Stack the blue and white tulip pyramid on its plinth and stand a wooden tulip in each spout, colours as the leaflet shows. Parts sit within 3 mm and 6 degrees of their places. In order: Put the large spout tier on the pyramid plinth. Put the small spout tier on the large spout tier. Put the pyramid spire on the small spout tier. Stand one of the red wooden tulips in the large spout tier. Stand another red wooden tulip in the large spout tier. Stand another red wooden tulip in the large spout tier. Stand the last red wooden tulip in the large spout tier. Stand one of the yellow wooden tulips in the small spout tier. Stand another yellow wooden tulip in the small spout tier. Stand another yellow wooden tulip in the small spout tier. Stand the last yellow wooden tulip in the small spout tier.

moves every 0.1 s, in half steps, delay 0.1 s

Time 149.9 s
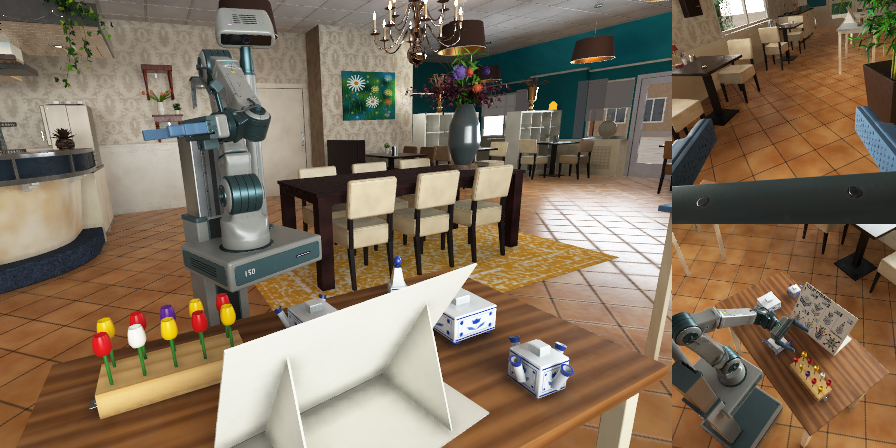C514 R409498438433507426427504568110e410450548

hold
R500496500
R500482500e500482500
R500466500e500464500
R500452500e498456502
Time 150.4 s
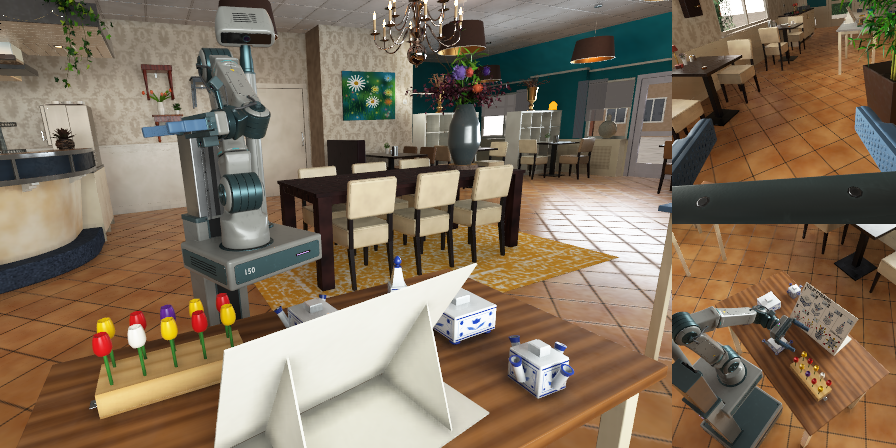C514 R409495438433507426427504568110e410449548

R500448500e497458505
R500450500e498458502
R500456500e500456500
R500458500e500456500
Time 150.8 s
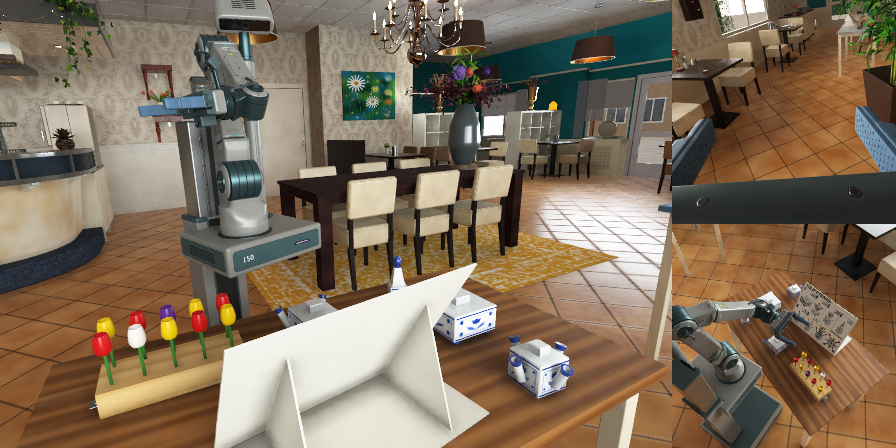C514 R409484439433508426427504568110e409440548

R500458500e502456498
R500466500e505454493
Re505468493
R500496500
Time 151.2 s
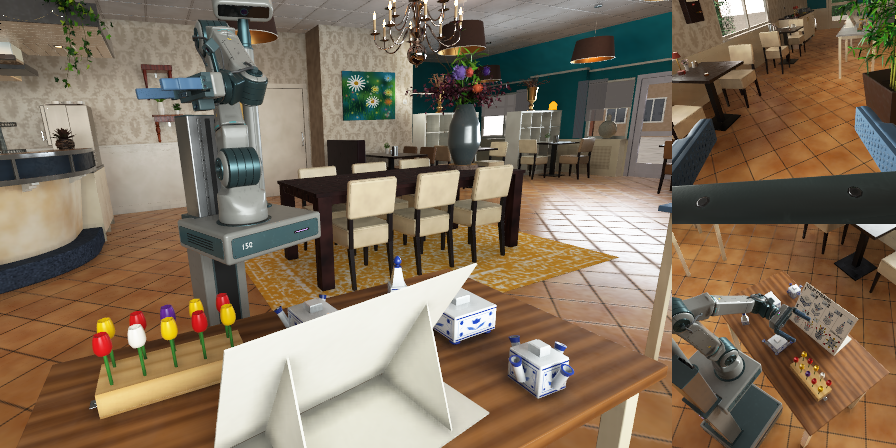C514 R409476439433507426427504568110e410430548

R500500500
hold
hold
hold
B500500503
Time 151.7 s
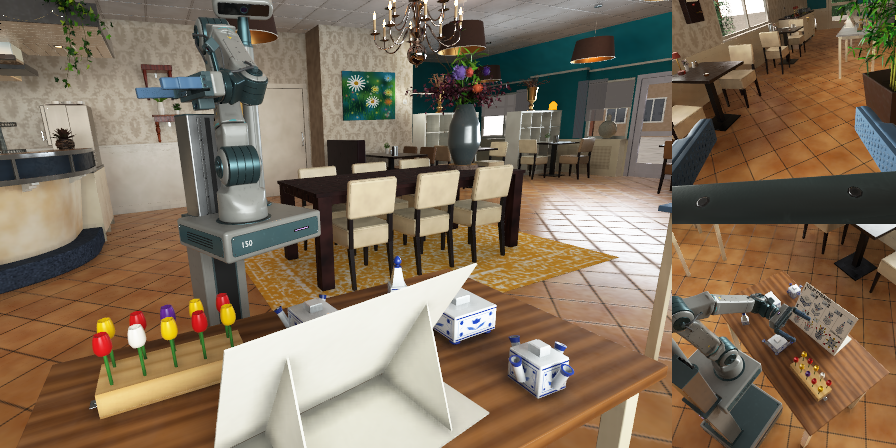C514 R409477438433507426427504568110e410429548

B499500510
B498500520
B496500530
B495500538
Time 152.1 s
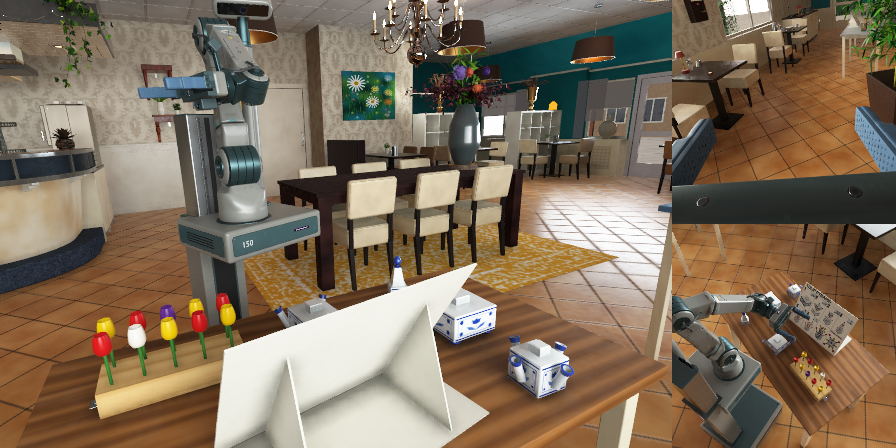C514 R411477439435507425425504566110e409429548

B495500546
R502500500 B494500553
B493500560
B492500566
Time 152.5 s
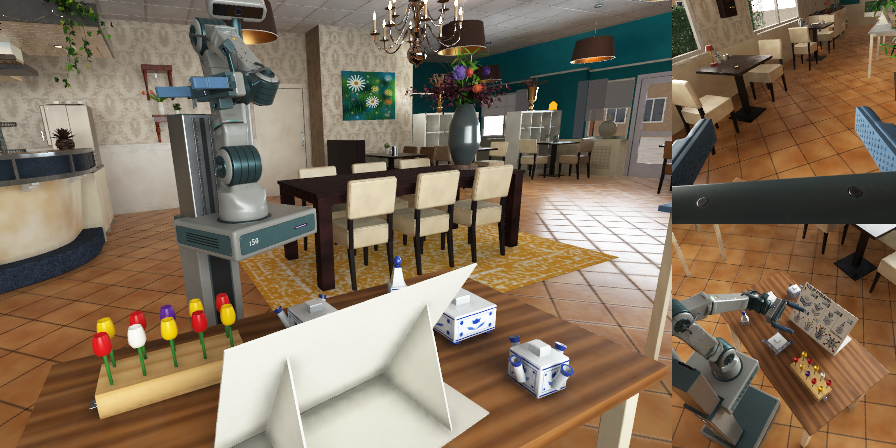C514 R422477441445507417417504556110e407429548

B492499572
B491499576
B491499580
B490499583
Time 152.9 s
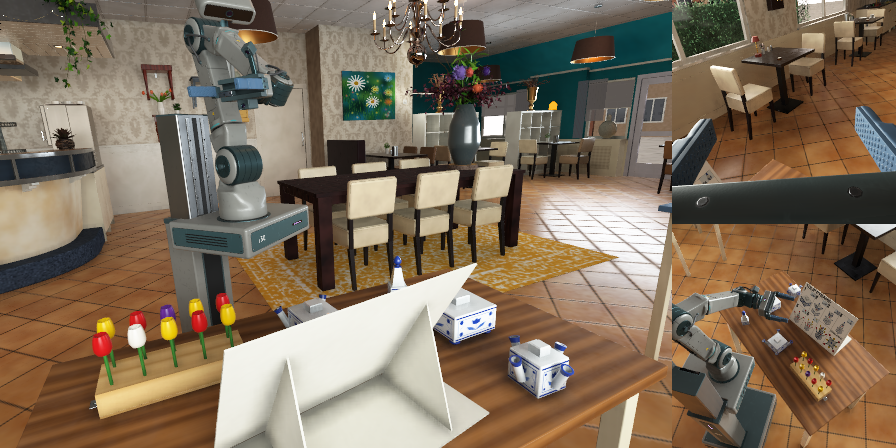C514 R439477447463507408408504538110e402429549

B490499585
B490499586
B490499586
B490499585
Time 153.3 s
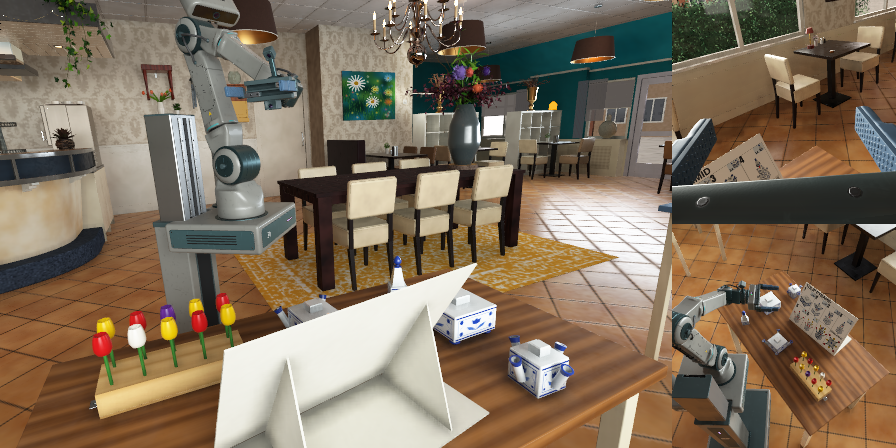C514 R457477458486507401401504514110e396429548

B490499583
B491499580
B491499576
B492499571
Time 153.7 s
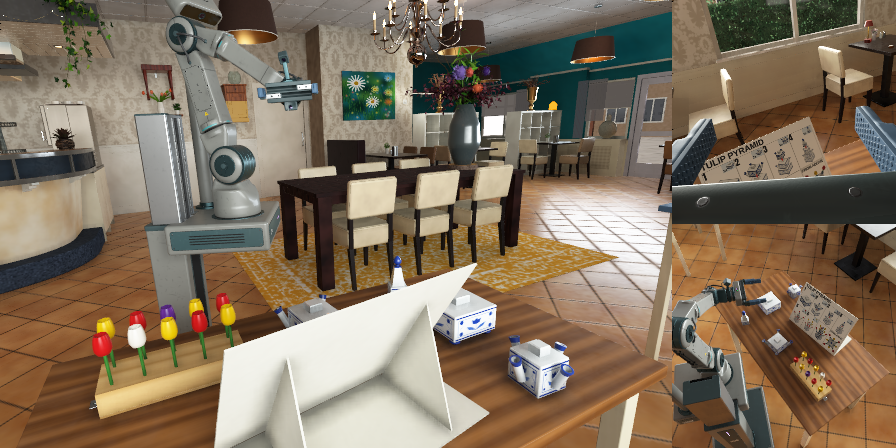C514 R472477474510507401401504490110e391429546

B492499566
B493499560
B494499553
B495500545
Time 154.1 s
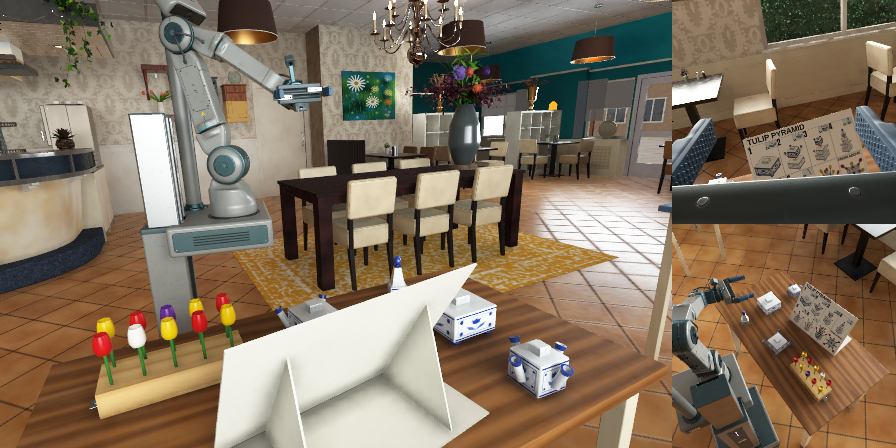C514 R481477488530507405405504470110e387429544

B496500537
B496500528
R500500498 B497500520
B499500511
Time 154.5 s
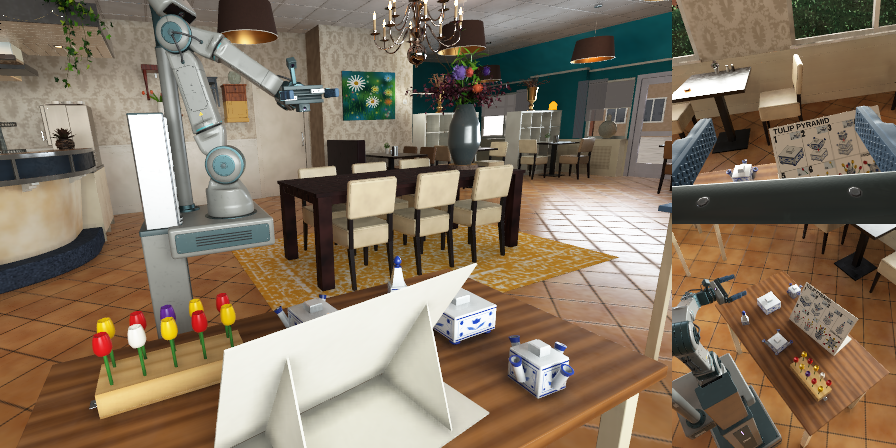C514 R485477498540507409409504460110e385429542

B503500501
B511500489
B524499475
R504500499 B538498462
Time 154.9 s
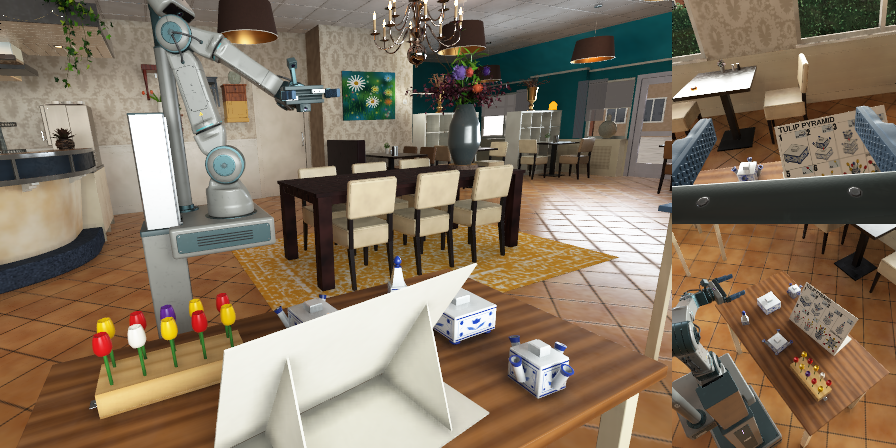C514 R486476499541507409409505459110e386429543

B549498452
B557497445
R500500500 B562496439
B564496436
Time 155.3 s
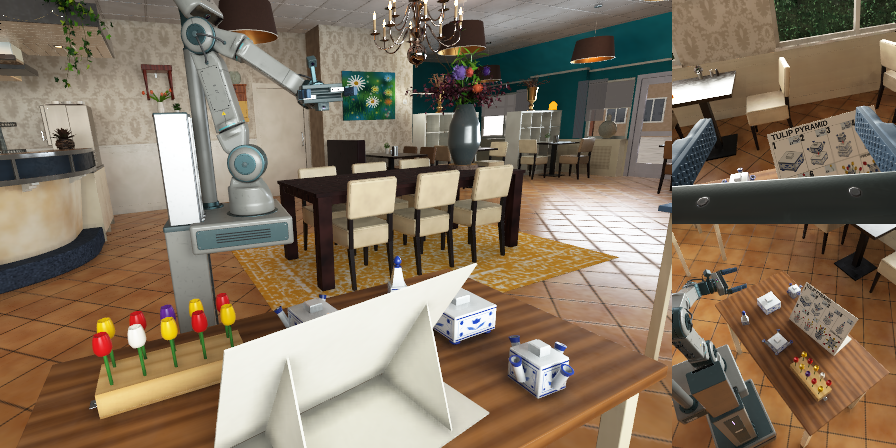C514 R497476493529507405404504471110e404429550

B563496439
B558497443
R498500498 B550497450
B540498461
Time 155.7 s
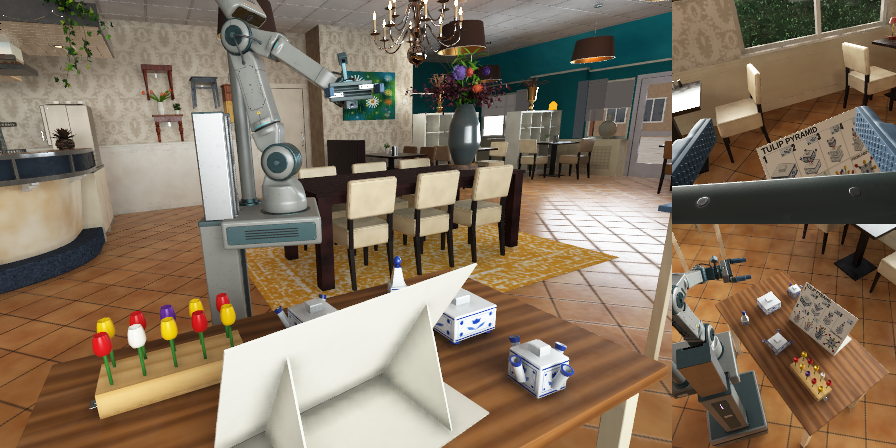C514 R512477484511507401401504490110e431429557

B529499473
R498500500 B515499488
hold
hold
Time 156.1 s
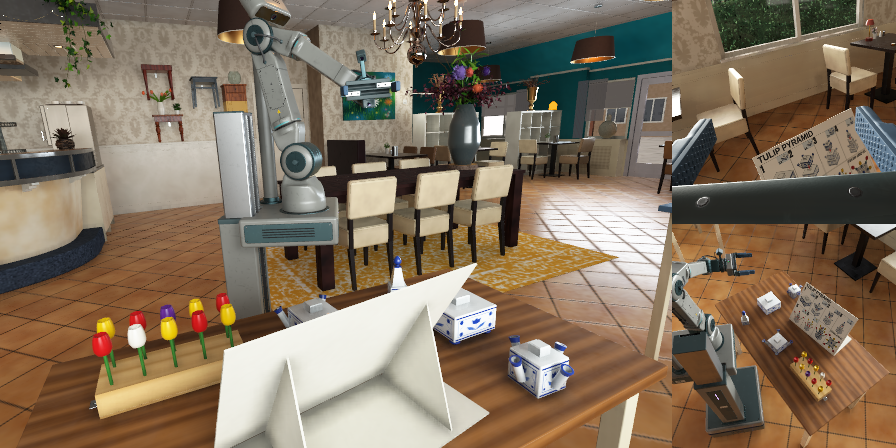C514 R519477478502508400400504498110e444429558

hold
hold
hold
hold
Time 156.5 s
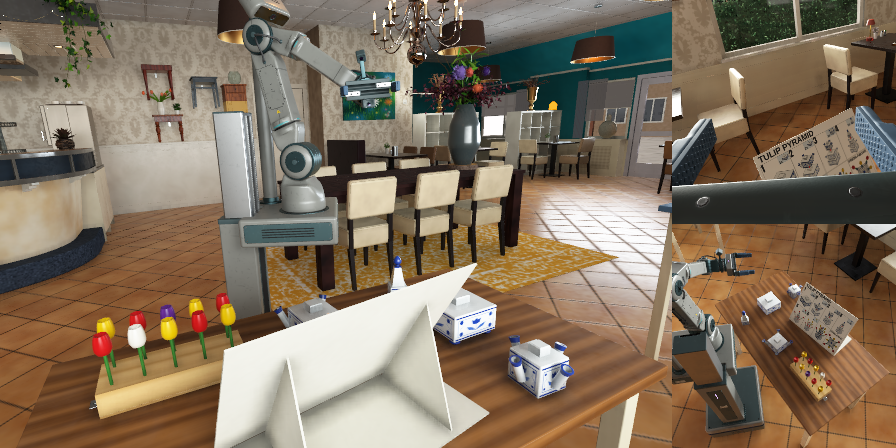C514 R519477479502507400400504498110e444429558

hold
hold
hold
B500500500
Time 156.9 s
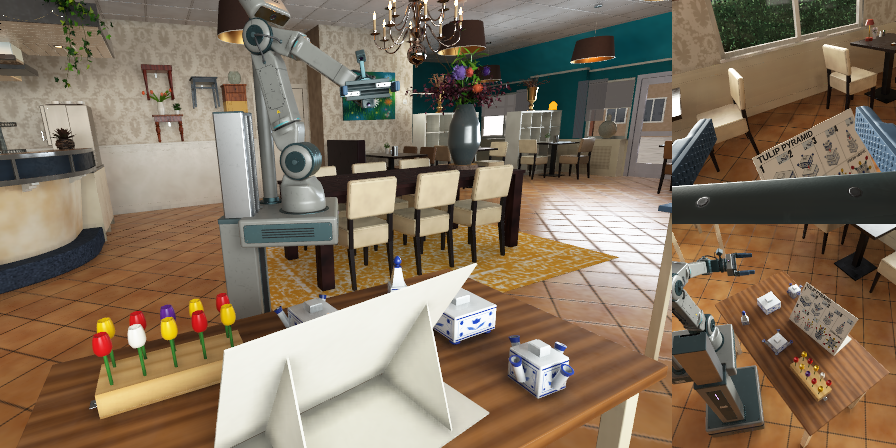C514 R518477478502507400400504498110e444429558

R502506498502500502500
R505516493505500505500
R508532485510498510500
R508552478517498515500
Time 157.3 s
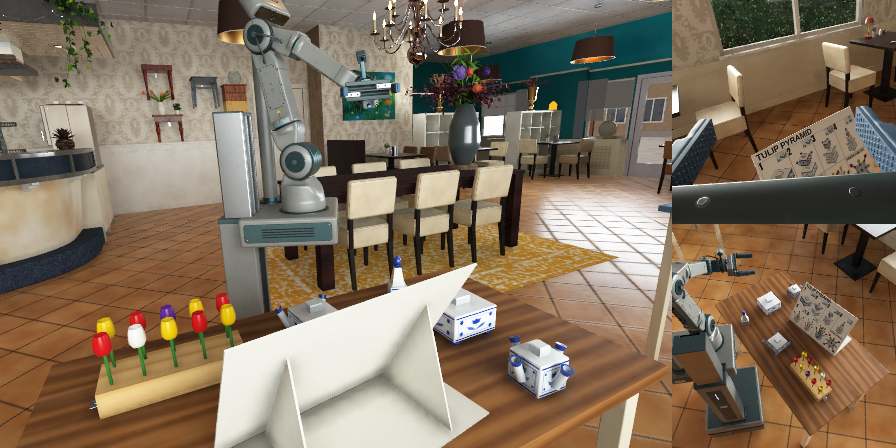C514 R518478478502509400400503499110e445428558

R509570472524498520500
R511584470528496524500
R507600468533496527500
R501614467539496528500
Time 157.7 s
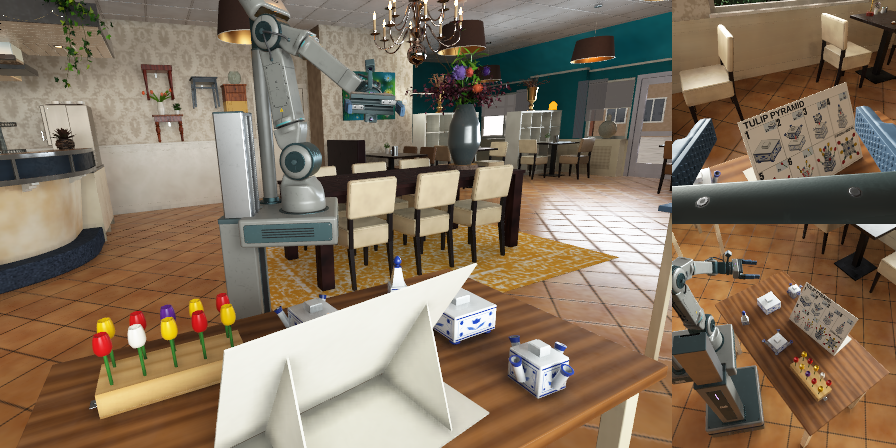C514 R521492472501525403401489496110e453427556

R495626468543494527500
R487634474547492526500
R480640479549492524500
R473642484550492520500
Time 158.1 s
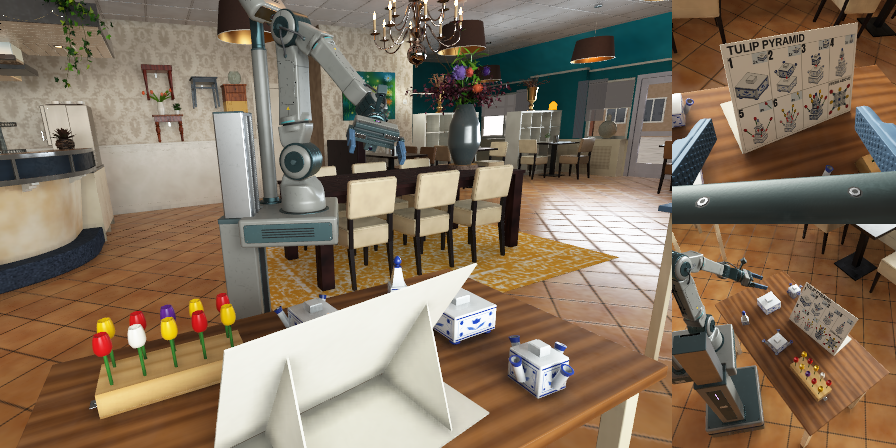C514 R520518466497552415405472486110e469426550

R466642492550492518500
R461636497549492512500
R457628499548494506500
R454620502545494500500e582536433
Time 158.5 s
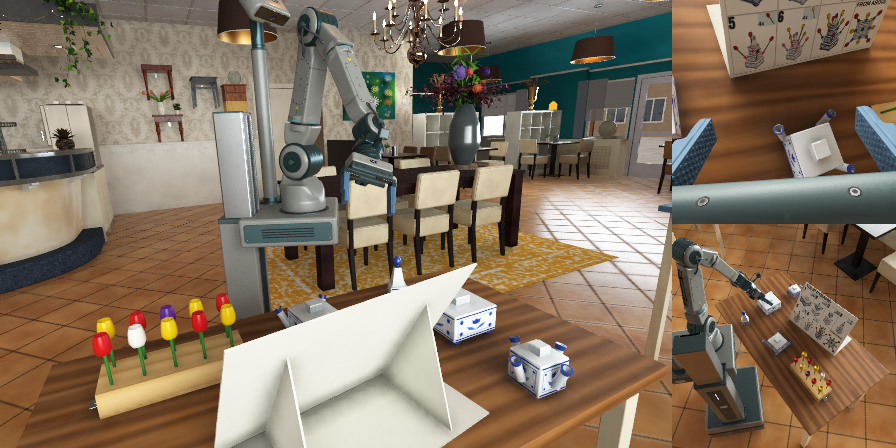C514 R513547464493578438410467470110e489429540

R450610502540494497500e582544433
R450596502534494494500e575550430
R449584499529494489500e565556426
R450574494522494488500e556560425
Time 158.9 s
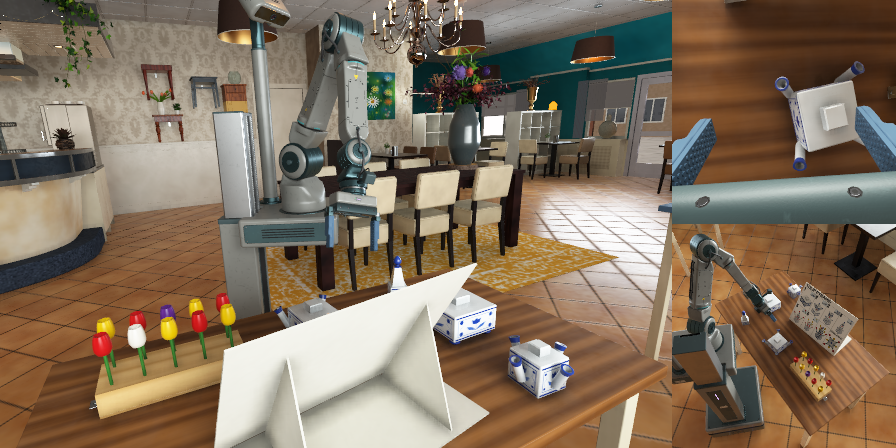C514 R503571464495593463412479458110e506438525

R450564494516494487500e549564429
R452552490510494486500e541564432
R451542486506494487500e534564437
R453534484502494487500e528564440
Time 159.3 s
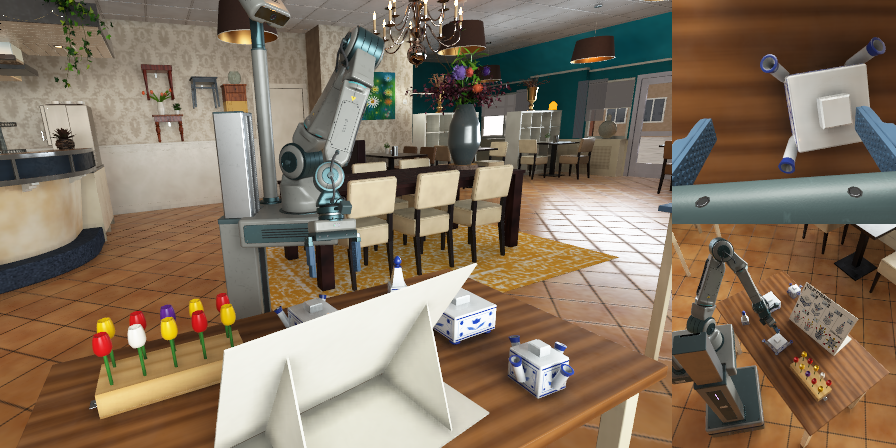C514 R493585462506597475412493453110e517451510

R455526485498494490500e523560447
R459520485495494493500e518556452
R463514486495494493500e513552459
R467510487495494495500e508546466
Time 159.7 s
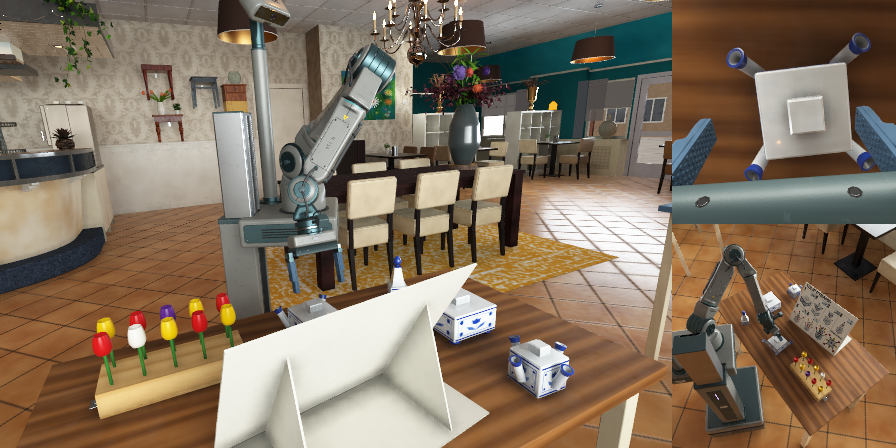C514 R484590459514596475414499449110e522464499

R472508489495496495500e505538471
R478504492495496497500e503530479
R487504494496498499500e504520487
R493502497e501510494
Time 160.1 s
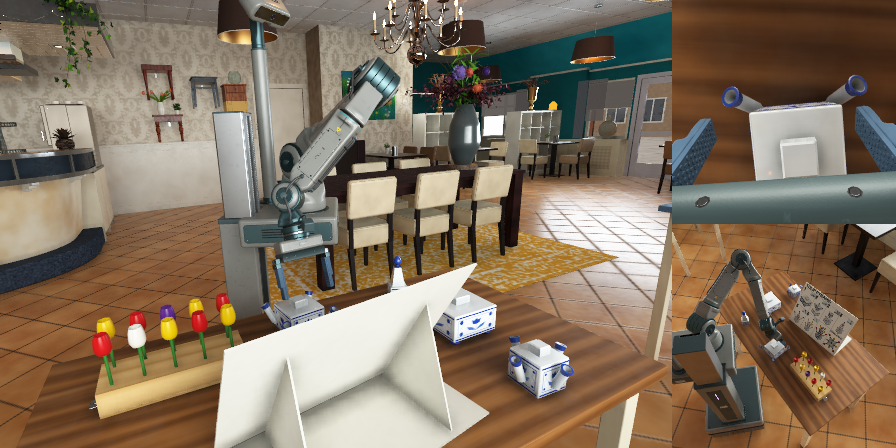C514 R478592456519594472416501446110e523472493

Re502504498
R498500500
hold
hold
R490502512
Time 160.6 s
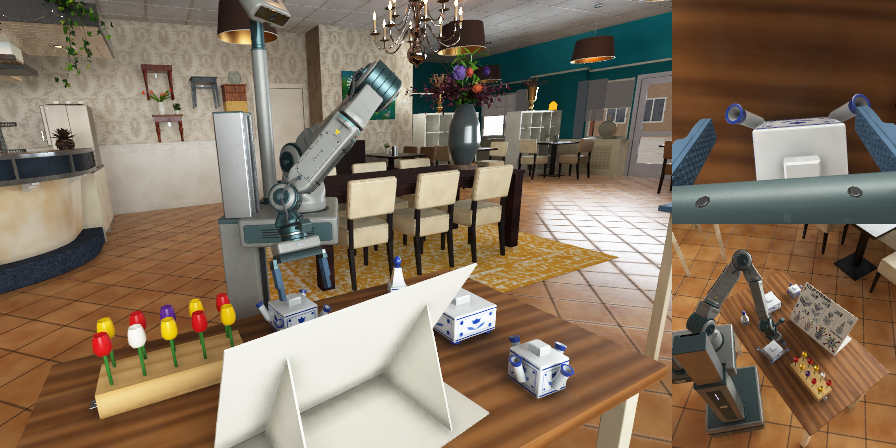C514 R477592456519594471416500446110e523474492

R478504526500500500460
R462506541502500500460
R455508548502500502461
R460508541
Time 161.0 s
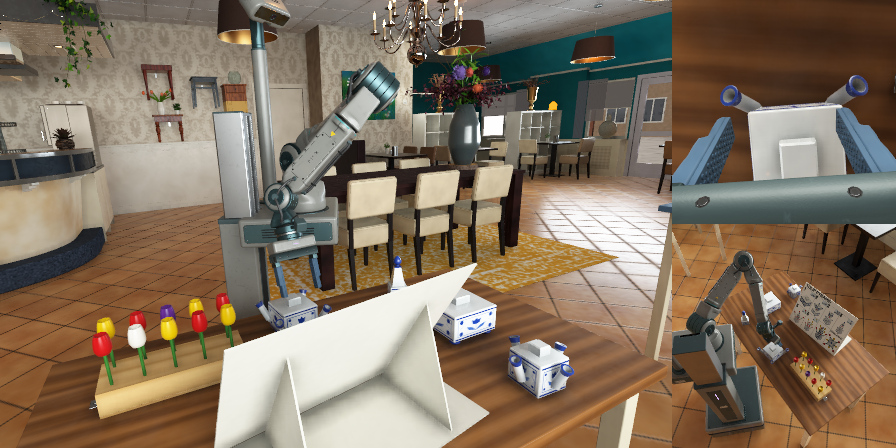C514 R472593460519594471416500446070e521475489

R474506527
R488502512
hold
hold
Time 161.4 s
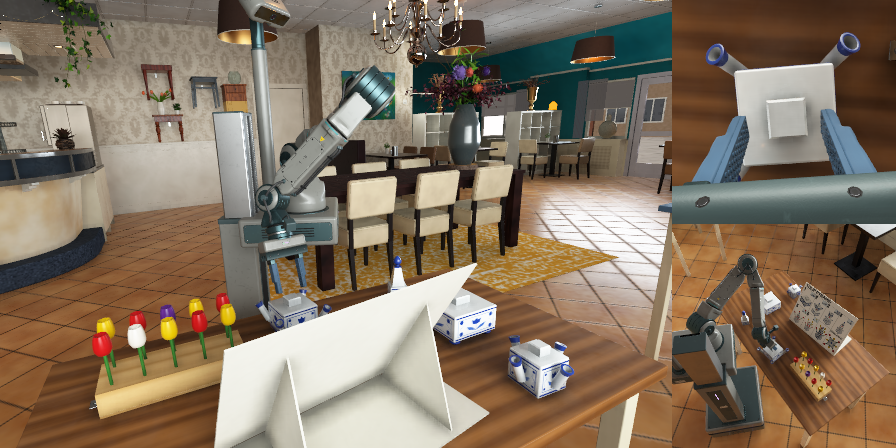C514 R466594466518594472416500446056e518477485

hold
R502516498502502500500
R501530496
R501534496
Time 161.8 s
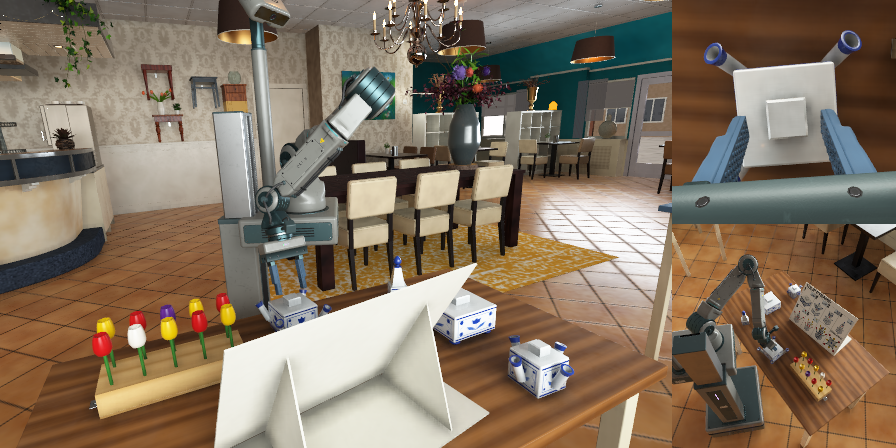C514 R466596466518594472416500447056e518478485

R502528498
R502518500
R500506500
hold
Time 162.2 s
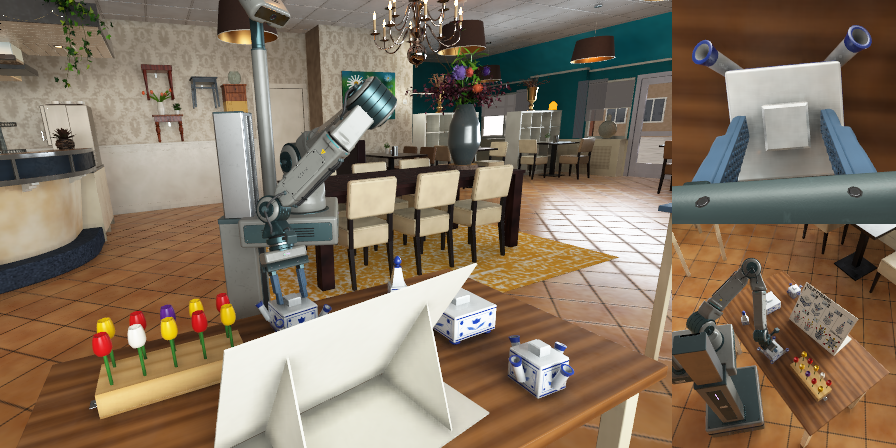C514 R467601466518595473416500446056e519484482

hold
R500500500500500500469
hold
hold
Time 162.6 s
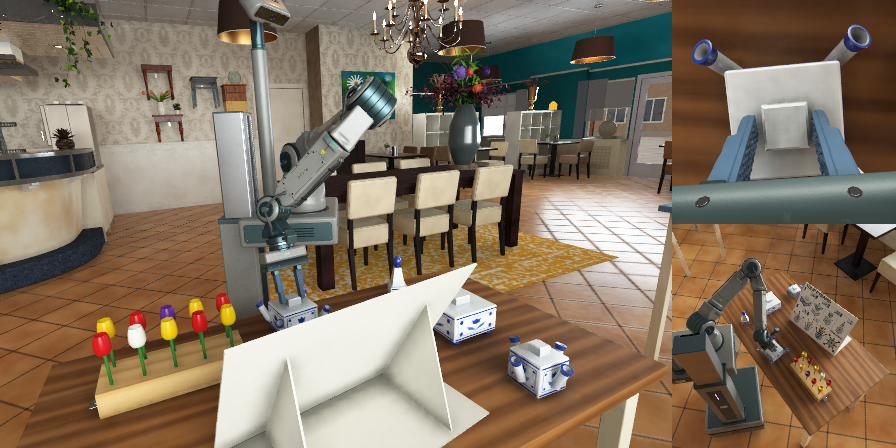C514 R466601466518595472415500447033e519484482

hold
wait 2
R500482500
R504460499
R515428495e511426553
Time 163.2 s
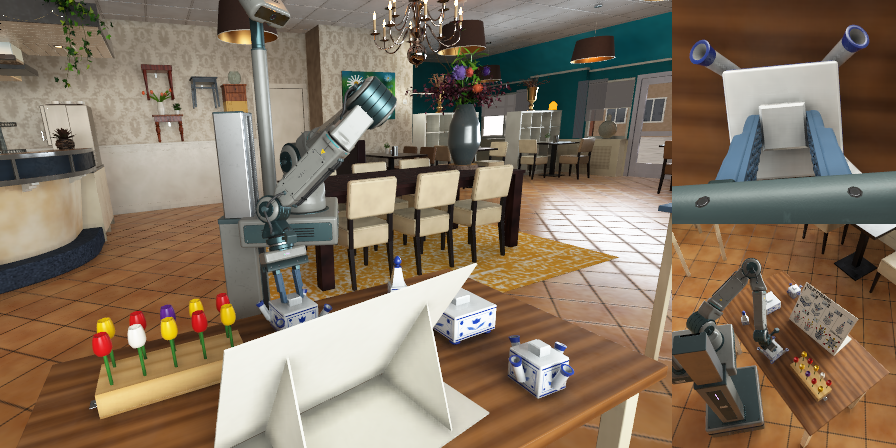C514 R467600466518595473416500446034e519483482

R534406494500502500500
R561410488498504500500
R582426484498504500500
R599446483498504500500
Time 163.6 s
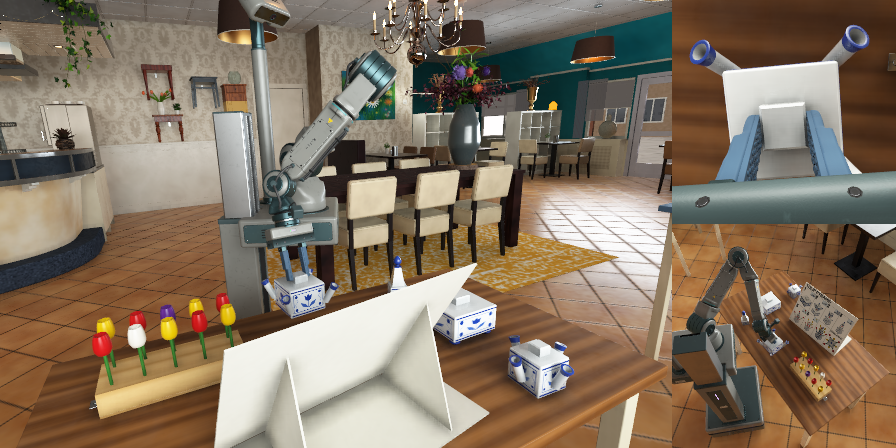C514 R473584464517595473415500448034e522465498

R604458480498504498500
R608468480500504498500e522472581
R610474479500504498500e522484569
R612482481498504498500e520494559
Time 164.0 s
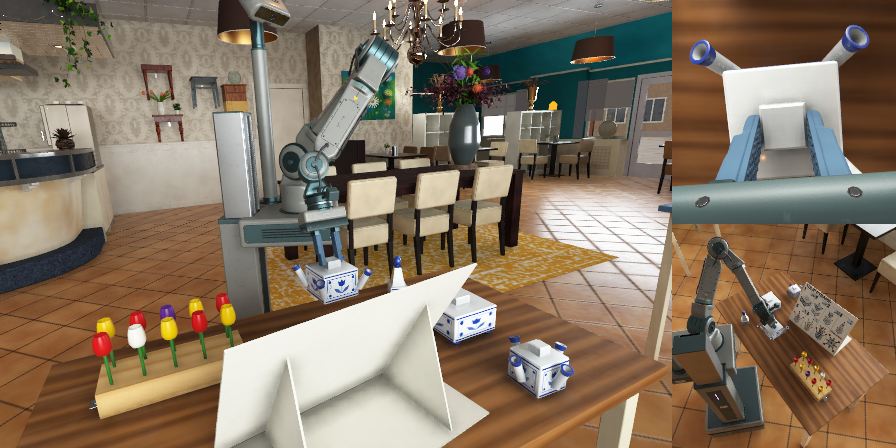C514 R495576461516595473413500450034e527454518

R610486481498504498500
R608488482500504500500
R610490481500504500500
R610496481500504498500
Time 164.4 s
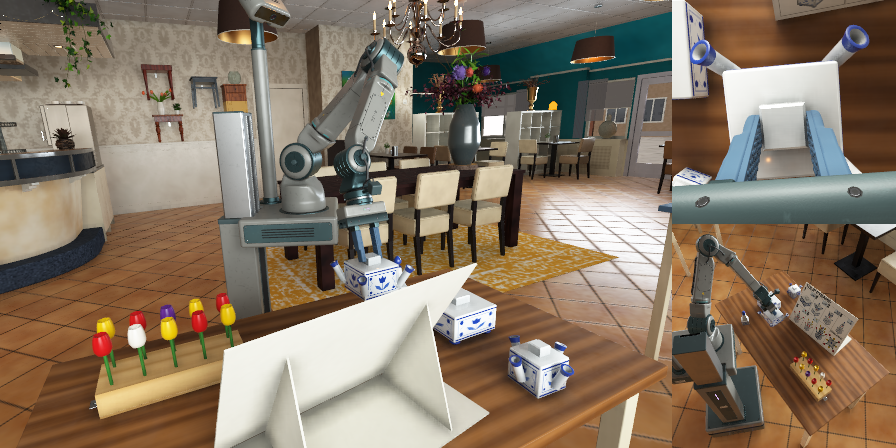C514 R518573457515595472412500453034e531454530

R610498481500504498500
R601498483e544540529
R591498487498502500500e539540526
R565498491e527530516
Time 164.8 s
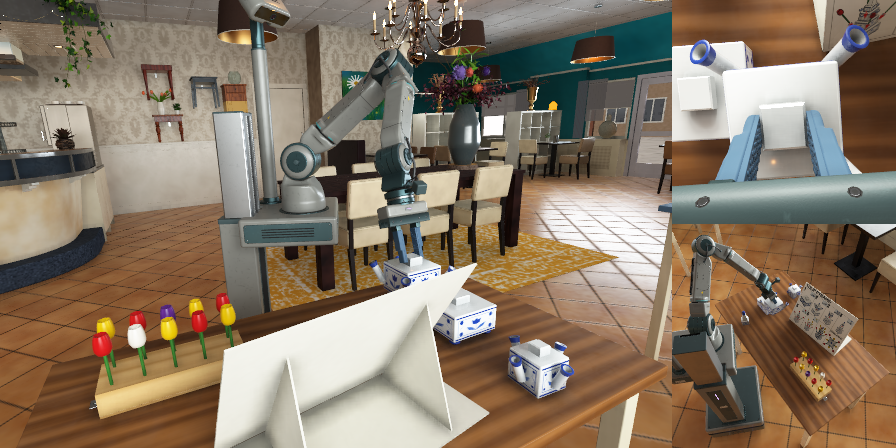C514 R541573453514595472411500455034e540461536

R539498493
R516496497
R504496499
hold
